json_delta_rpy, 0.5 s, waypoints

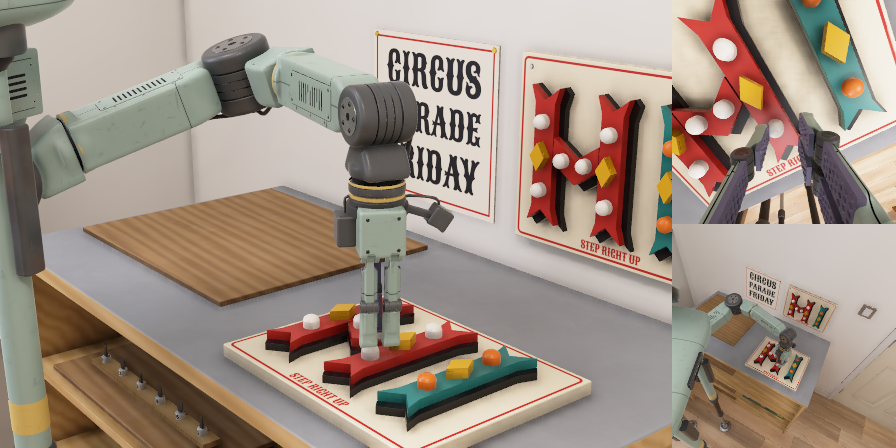R 273 -519 86, 0 0 -100, -84 -54 0, 30. Base. Camera -751 -964 556, 86 42 -30, 43 -90 -1

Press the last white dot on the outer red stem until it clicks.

{"arm": {"position": {"x": -34.7, "y": -66.5, "z": 0.0}, "rotation": {"roll": -0.4, "pitch": -0.1, "yaw": -0.1}}, "base": {"forward": 0.3, "left": 0.0, "turn_left": 0.0}}
